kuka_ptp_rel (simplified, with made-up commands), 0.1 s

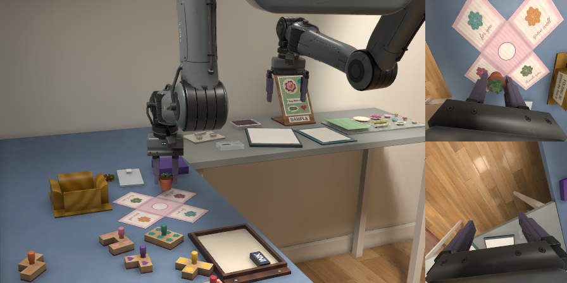R joints 23 -7 -21 81 8 -106 15, 532 -64 237, 0 0 -100, 0 100 0, 94. L joints -18 -4 11 101 2 -83 -14, 312 303 58, 0 0 -100, 0 100 0, 38. Torso joints 712. Base. Camera -984 275 561, 95 -7 -29, -7 -100 2

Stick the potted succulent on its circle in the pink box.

L: PTP_REL {A1 -2.26, A2 -1.29, A3 1.82, A4 1.46, A5 -1.02, A6 1.03, A7 -1.16}
L: GRIP(36.0)
